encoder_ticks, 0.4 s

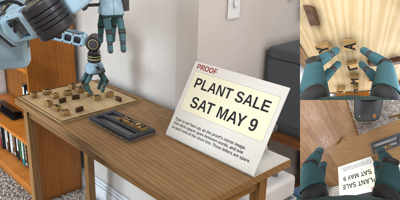R joints 134 75 -105 125 -64 106 143, 343 -279 426, 0 0 -100, 0 100 0, 112, tips 19 -66 131, 19 66 131, -19 66 131, -19 -66 131. L joints 17 63 -36 93 59 -78 34, 416 417 54, -2 7 -100, -97 -25 0, 43, tips 19 30 131, 19 -30 131, -19 -29 131, -19 29 131. Torso joints 737. Base. Camera 47 -1586 736, 28 90 -34, 95 -30 0
3576,2896,858,3471,1321,3257,3673,112,19,-66,131,19,66,131,-19,66,131,-19,-66,131,2246,2765,1636,3107,2722,1155,2435,43,19,30,131,19,-30,131,-19,-29,131,-19,29,131,737,0,0,2048

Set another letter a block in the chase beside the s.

3576,2896,858,3471,1321,3257,3673,112,19,-66,131,19,66,131,-19,66,131,-19,-66,131,2246,2739,1624,3075,2702,1174,2427,43,19,29,131,19,-30,131,-19,-29,131,-19,29,131,737,0,0,2048
